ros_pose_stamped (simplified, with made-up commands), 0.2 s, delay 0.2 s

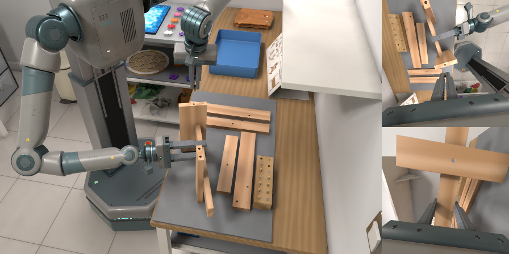R 583 -40 931, 66 75 0, 0 0 -100, 50. L 487 23 1137, -15 14 -98, -77 -64 3, 6. Base. Camera 1085 -628 1818, -49 51 -71, 73 68 -1
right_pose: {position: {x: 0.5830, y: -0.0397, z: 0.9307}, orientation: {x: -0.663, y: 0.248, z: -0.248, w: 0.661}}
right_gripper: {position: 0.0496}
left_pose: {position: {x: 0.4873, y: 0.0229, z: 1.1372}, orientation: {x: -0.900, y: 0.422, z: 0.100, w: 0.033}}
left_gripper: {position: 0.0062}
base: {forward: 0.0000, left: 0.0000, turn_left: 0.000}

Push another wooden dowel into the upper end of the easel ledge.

right_pose: {position: {x: 0.5832, y: -0.0396, z: 0.9306}, orientation: {x: -0.663, y: 0.249, z: -0.248, w: 0.661}}
right_gripper: {position: 0.0395}
left_pose: {position: {x: 0.4850, y: 0.0174, z: 1.1201}, orientation: {x: -0.934, y: 0.358, z: 0.005, w: 0.002}}
left_gripper: {position: 0.0000}
base: {forward: -0.0001, left: 0.0001, turn_left: 0.000}
